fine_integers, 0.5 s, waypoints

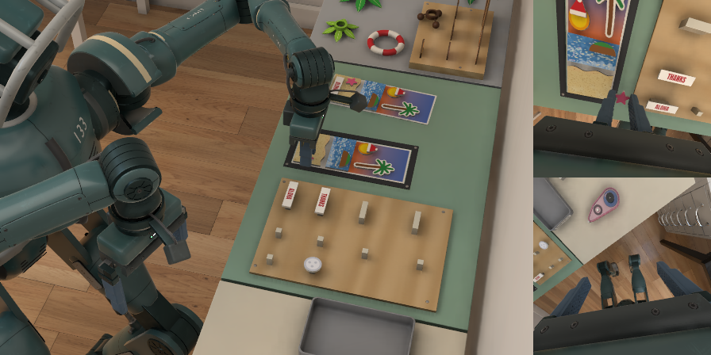R 407 -87 259, 0 0 -100, 0 -100 0, 110. L 336 389 48, -1 -1 -100, 37 -93 0, 23. Base. Camera 972 -547 1234, -41 53 -74, 80 60 -2
40718,-8712,25901,-31409,-9,14,11000,33566,38872,4807,30780,5980,-132,2276,0,0,0

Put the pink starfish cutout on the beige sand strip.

40717,-8709,25906,-31416,-8,7,11000,30858,47061,2219,30822,5996,-135,1900,8,1,-2
